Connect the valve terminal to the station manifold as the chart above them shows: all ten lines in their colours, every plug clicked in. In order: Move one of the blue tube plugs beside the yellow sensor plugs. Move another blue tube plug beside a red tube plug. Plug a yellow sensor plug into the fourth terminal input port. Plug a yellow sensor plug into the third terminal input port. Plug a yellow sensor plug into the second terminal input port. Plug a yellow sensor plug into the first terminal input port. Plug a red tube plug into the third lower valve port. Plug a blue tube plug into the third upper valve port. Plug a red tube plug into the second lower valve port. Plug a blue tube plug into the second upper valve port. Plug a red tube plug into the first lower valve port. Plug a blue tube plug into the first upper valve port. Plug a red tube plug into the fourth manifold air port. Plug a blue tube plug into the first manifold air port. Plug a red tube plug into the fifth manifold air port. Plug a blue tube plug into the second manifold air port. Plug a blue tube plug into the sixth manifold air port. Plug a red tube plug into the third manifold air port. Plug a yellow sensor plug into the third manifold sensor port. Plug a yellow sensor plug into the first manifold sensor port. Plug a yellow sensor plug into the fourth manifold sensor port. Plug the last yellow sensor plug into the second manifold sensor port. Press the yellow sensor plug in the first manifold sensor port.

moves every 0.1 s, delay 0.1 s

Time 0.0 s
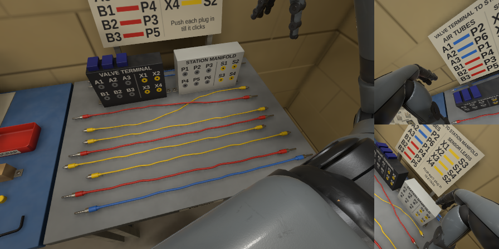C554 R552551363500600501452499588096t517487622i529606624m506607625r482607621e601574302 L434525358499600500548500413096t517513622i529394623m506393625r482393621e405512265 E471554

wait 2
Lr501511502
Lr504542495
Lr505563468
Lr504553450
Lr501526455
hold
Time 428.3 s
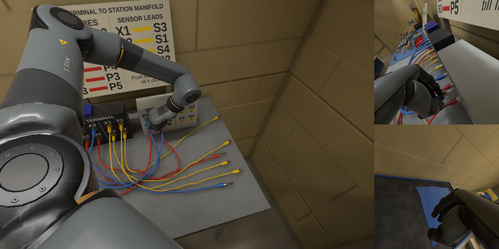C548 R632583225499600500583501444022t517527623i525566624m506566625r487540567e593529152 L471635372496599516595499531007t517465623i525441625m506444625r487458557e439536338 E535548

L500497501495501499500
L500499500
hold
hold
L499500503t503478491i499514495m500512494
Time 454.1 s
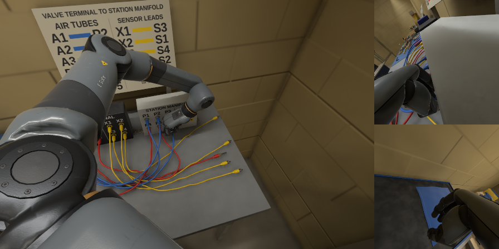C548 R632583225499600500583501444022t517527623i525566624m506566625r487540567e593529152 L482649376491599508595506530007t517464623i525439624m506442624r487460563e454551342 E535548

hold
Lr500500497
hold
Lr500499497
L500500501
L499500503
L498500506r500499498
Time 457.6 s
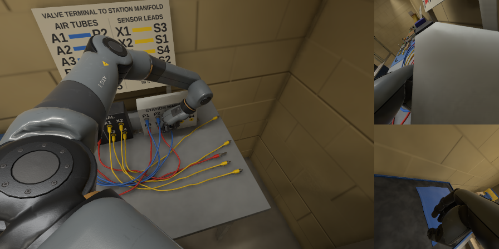C548 R632583225499600499583501444022t517527623i525566624m506566625r487540567e593529152 L481648379491599508595506530022t517473624i525434624m506434624r487460566e454550342 E535548

L506484486500506500500
L508485483500510500500
L511488481500513500500
L515491480499516500500
L518493481499517500500
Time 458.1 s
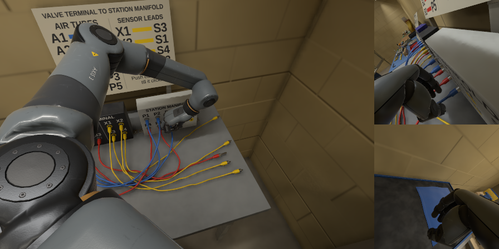C548 R632583225499600500583501444022t517527623i525566624m506566625r487540567e593529152 L486641371493599510599506513022t517473624i525434624m506434624r487460566e452543342 E535548

L519495483499518500500
L520496485499518499500
L521498485499518499500e510492500
L522498485500518499500
L523499486500517499500
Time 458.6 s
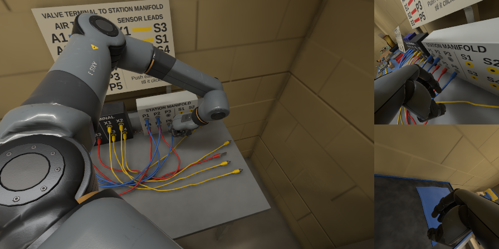C548 R632583225499600499583501444022t517527623i525566624m506566625r487540567e593530152 L497638362498600510598504479022t517473624i525434624m506434624r487460566e456539342 E535548

L523500487499517499500
L523501487499518500500
L523502488499518500500
L524503488499518499500
L524504489500517499500
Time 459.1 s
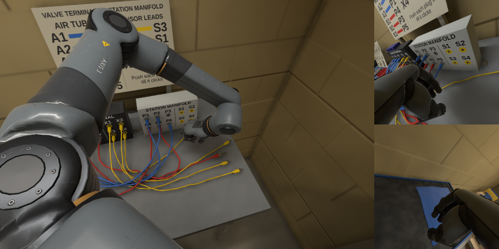C548 R632583225499600499583501444022t517527623i525566624m506566625r487540567e593529152 L510639355501600508586503448022t517473624i525434624m506434624r487460566e463539342 E535548

L523505489500517499500
L523506490499518499500
L523508491499518499500
L522510491499518498500
L520512492499518499500
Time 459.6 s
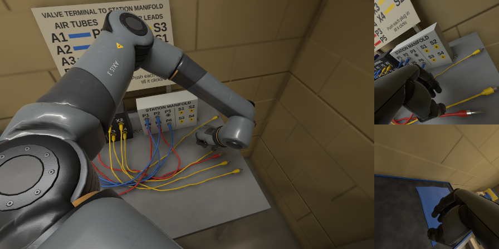C548 R632583225499600500583501444022t517527623i525566624m506566625r487540567e593529152 L522642350505600506564501423022t517473624i525434624m506434624r487460566e471540341 E535548

L517515493500517499500
L514516495500515499500
L509513496500511499500
L504509498500507499500
L501505499
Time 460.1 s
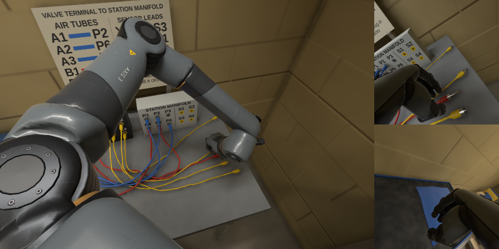C548 R632583225499600500583501444022t517527623i525566624m506566625r487540567e593529152 L530650347507600504541500409022t517473624i525434624m506434624r487460566e475543341 E535548

hold
L500499501500500500500
hold
L500500500
hold
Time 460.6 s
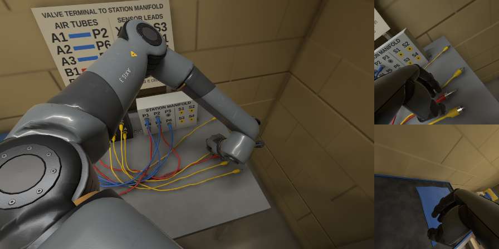C548 R632583225499600500583501444022t517527623i525566624m506566625r487540567e593529152 L530650347508600503540500408022t517473624i525434624m506434624r487460566e475543341 E535548

L500502502
L500503504
L499506506
L499509507
L500510505500499500500
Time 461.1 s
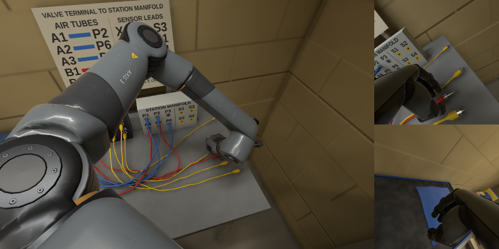C548 R632583225499600500583501444022t517527623i525566624m506566625r487540567e593529152 L530653349508600503540500408022t517473624i525434624m506434624r487460566e475545341 E535548

L500510503
L500510500
L500510500
L500507500
L500505500
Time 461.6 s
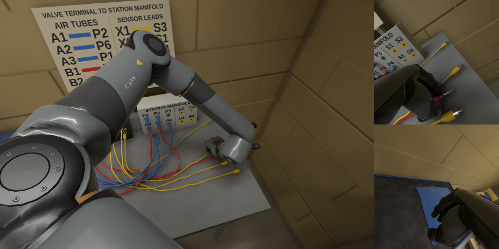C548 R632583225499600500583501444022t517527623i525566624m506566625r487540567e593529152 L530658350508600504541500409022t517473624i525434624m506434624r487460566e477548341 E535548

hold
hold
hold
L500504500t500495500i500504500m500503501
L499505501
Li500504500
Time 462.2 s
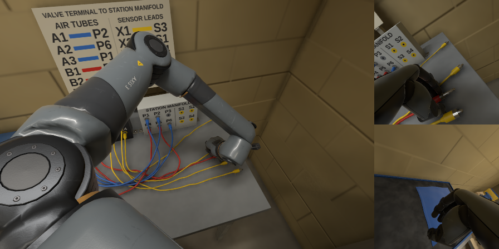C548 R632583225499600500583501444022t517527623i525566624m506566625r487540567e593530152 L530658351508600504541501409018t517471624i525437624m506436624r487460566e477549341 E535548

Lt500494500i500504500m500504501
L500506499t500494500i500504500
Li500504500
L500506499t500492499i500505500m500504500
Lt501493498i500501500m500501500
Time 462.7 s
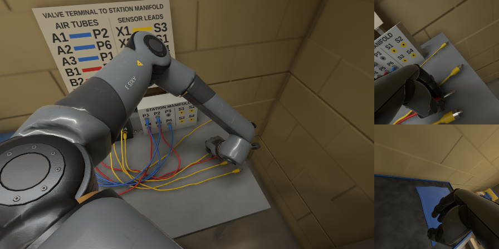C548 R632583225499600500583501444022t517527623i525566624m506566625r487540567e593530152 L530658351508600504541500409011t517468625i525441625m506439624r487460566e477549341 E535548

Lt501485495i500505498m500505498r500499498
Lt503477491i499509496m500508496r500500497
Lt503476491i499511496m500510496
Lr500500497
Li499511496r500500497
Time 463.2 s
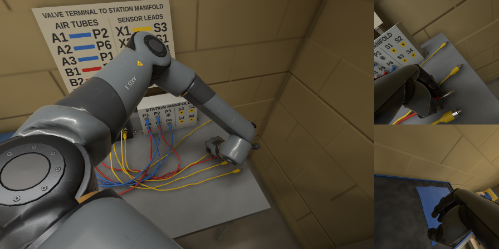C548 R632583225499600500583501444022t517527623i525566624m506566625r487540567e593530152 L530658351508600504540500409008t516465624i525441625m506440623r487460564e477549341 E535548

L499505500
L499501500499500500500r500500497
L499497500
L499490501
L499483501r500499498
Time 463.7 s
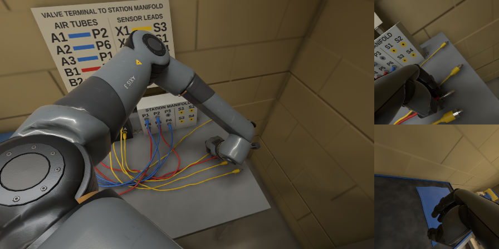C548 R632583225499600499583501444022t517527623i525566624m506566625r487540567e593529152 L530656350508600503540499409008t516465624i525442625m506440624r487460559e475547340 E535548

L500484500
L500488500
L500494500r500499499
hold
hold
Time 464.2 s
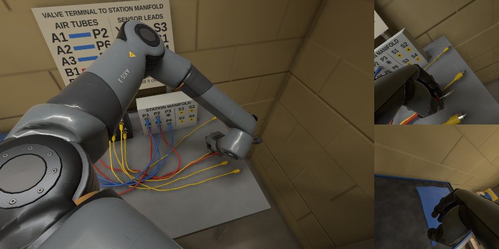C548 R632583225499600500583501444022t517527623i525566624m506566625r487540567e593529152 L530651350508600503541499409008t516465624i525442625m506440624r487458557e474544341 E535548

hold
hold
hold
hold
hold
L499496500501498499500
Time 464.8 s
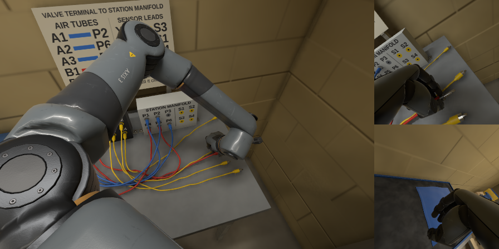C548 R632583225499600500583501444022t517527623i525566624m506566625r487540567e593530152 L530651350508600503541499409008t516465624i525442625m506440624r487458557e474544341 E535548

L499491499501495498500
L498485498502491496500
L495481496503487495500
L493478494503485494500
L490478492502484494500
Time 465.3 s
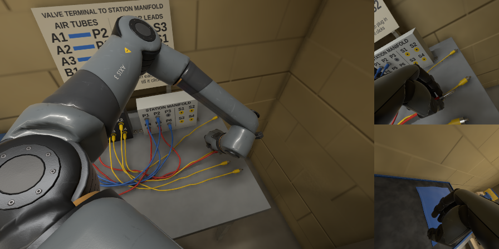C548 R632583225499600500583501444022t517527623i525566624m506566625r487540567e593530152 L529644349514599508554499416008t516465624i525442625m506440624r487458557e471540341 E535548

L487479491502483494500e490489500
L485481490502483494500e489489500
L482484489502483495500
L480486490501482495500
L477488491500482496500
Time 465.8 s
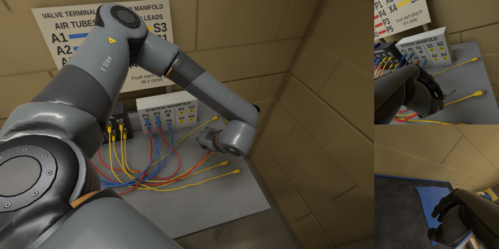C548 R632583225499600500583501444022t517527623i525566624m506566625r487540567e593529152 L521634344521596518577495437008t516465624i525442625m506440624r487458557e464536341 E535548

L475490493499482498500
L474493495499482499500
L473496498498482499500
L473498502498483499500
L473500506497483500500
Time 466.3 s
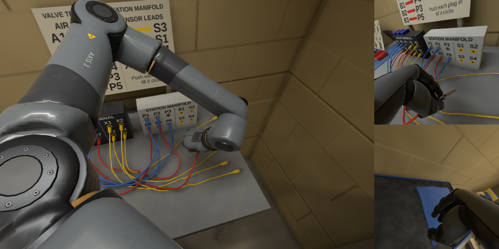C548 R632583225499600500583501444022t517527623i525566624m506566625r487540567e593529152 L507630342519596523594490466008t516465624i525442625m506440624r487458557e453535341 E535548

L475502510496482501500
L478503513495483502500t503479492i499512495r500499499
L480504515494484503500
L482504517494484504500
L484504519494483504500
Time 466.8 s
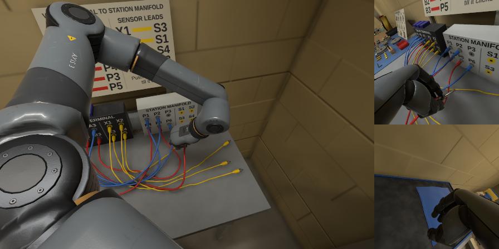C548 R632583225499600500583501444022t517527623i525566624m506566625r487540567e593529152 L495631348509598519600492498008t517465624i525442624m506441624r486457556e445536340 E535548

L485505520493483503500
L487505520493485503500
L489505519495486503500
L492504515496490502500
L495503509497494501500
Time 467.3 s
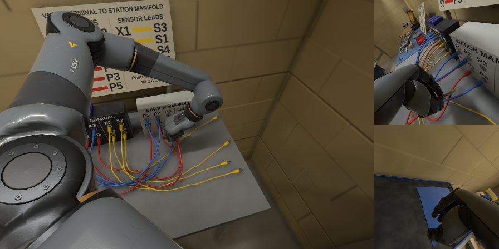C548 R632583225499600500583501444022t517527623i525566624m506566625r487540567e593529152 L487633358498600509596499528008t517465624i525442624m506441624r486457556e444540340 E535548

L498501504499497501500
hold
hold
hold
hold
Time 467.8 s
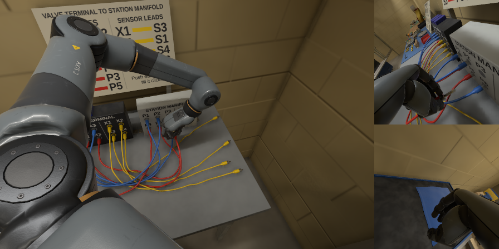C548 R632583225499600500583501444022t517527623i525566624m506566625r487540567e593529152 L486634360497600507595501531008t517465624i525442624m506441624r486457556e445541340 E535548

hold
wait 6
L499500504
L497500509
L495500515
L494499520499501500500e502497500
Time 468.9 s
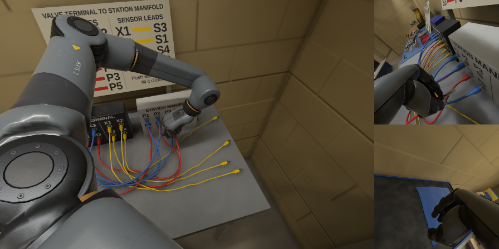C548 R632583225499600500583501444022t517527623i525566624m506566625r487540567e593529152 L485634362497600507595501531008t517465624i525442624m506441624r486457556e445541340 E535548

L493499523
L493500524499501500500
L494500520
L496500516500501499500
L497499511
